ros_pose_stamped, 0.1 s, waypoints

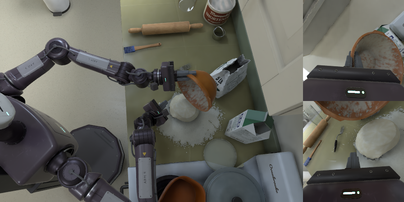R 527 -283 62, 81 6 -59, -18 -92 -34, 0. L 629 -327 275, 62 -76 19, -38 -50 -77, 6. Camera 263 -418 1011, 23 19 -95, 64 -77 0
right_pose: {position: {x: 0.5272, y: -0.2828, z: 0.0619}, orientation: {x: -0.876, y: 0.161, z: -0.440, w: 0.112}}
right_gripper: {position: 0.0000}
left_pose: {position: {x: 0.6286, y: -0.3265, z: 0.2747}, orientation: {x: -0.397, y: 0.498, z: -0.771, w: 0.007}}
left_gripper: {position: 0.0063}

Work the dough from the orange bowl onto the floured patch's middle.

right_pose: {position: {x: 0.5426, y: -0.2699, z: 0.0419}, orientation: {x: -0.876, y: 0.161, z: -0.440, w: 0.115}}
left_pose: {position: {x: 0.6293, y: -0.3193, z: 0.2747}, orientation: {x: -0.420, y: 0.497, z: -0.759, w: 0.004}}
left_gripper: {position: 0.0000}
